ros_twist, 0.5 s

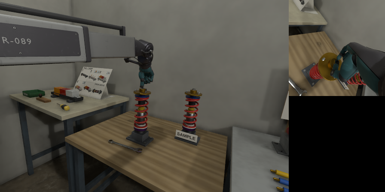R 783 -149 323, -1 0 -100, 98 21 -1, 2, tips 18 31 104, 19 63 105, 7 33 72, -8 29 67, -18 31 58. Camera 48 -447 454, 91 35 -22, 37 -93 5

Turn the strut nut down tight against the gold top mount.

twist: {linear: {x: 0.003, y: 0.001, z: -0.007}, angular: {x: 0.00, y: -0.03, z: 1.27}}
gripper: {position: 0.008}
thumb: {thumb_x: 0.000, thumb_y: -0.003, thumb_z: -0.001}
index: {index_x: -0.001, index_y: 0.005, index_z: 0.000}
middle: {middle_x: -0.002, middle_y: 0.004, middle_z: 0.024}
ring: {ring_x: -0.001, ring_y: 0.002, ring_z: 0.012}
little: {little_x: -0.002, little_y: 0.002, little_z: 0.020}
